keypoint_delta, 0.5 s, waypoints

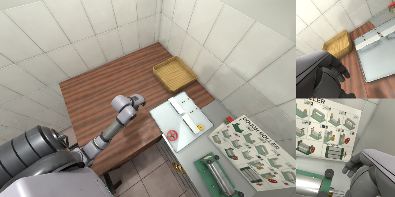R 499 771 -233, -12 96 26, 98 6 20, 52, tips 15 13 124, 24 80 125, 5 80 125, -11 40 66, -27 38 60. L -55 722 303, 0 100 0, -68 0 -73, 33, tips 15 -23 124, 23 -71 126, 5 -71 126, -11 -40 66, -27 -37 59. Base. Head 43 63. Camera 939, 0 89 45, 100 0 0

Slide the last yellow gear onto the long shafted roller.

R500500501496500499504501500t500501500i500500500m500500500r500500500l500500500 L500500501497499497503499503t500500500i500499500m500500499r500499499l500500500 B564586501
